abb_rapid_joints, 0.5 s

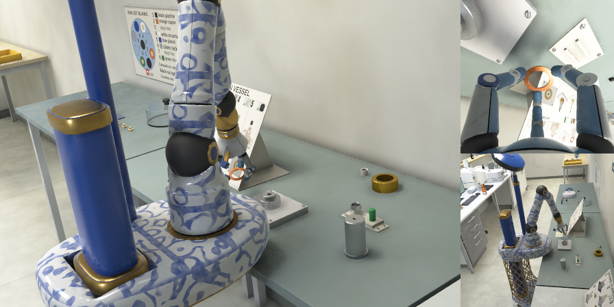R joints -31 18 14 141 -76 4 17, 332 263 84, 25 25 -94, -23 96 19, 46, tips 0 -29 146, 30 17 147, -26 15 146. Torso joints 587. Base. Camera -465 -1018 715, 49 80 -35, 82 -55 -12
MoveAbsJ [-30.8,18.3,14.0,140.7,-76.3,4.0,17.3], vmax, fine, tool0;
g_MoveTo 46.5;
Set_thumb [0.0,-29.1,146.5];
Set_index [29.7,17.1,146.6];
Set_middle [-26.2,15.2,146.4];
Set_torso [587.3];
Set_base [0.0,0.0,0.0];

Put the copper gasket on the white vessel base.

MoveAbsJ [12.9,23.2,47.4,139.5,-47.8,22.1,-35.3], vmax, fine, tool0;
g_MoveTo 32.0;
Set_thumb [0.0,-21.0,144.0];
Set_index [20.0,11.4,144.0];
Set_middle [-17.1,9.5,143.4];
Set_base [0.2,-0.2,0.0];
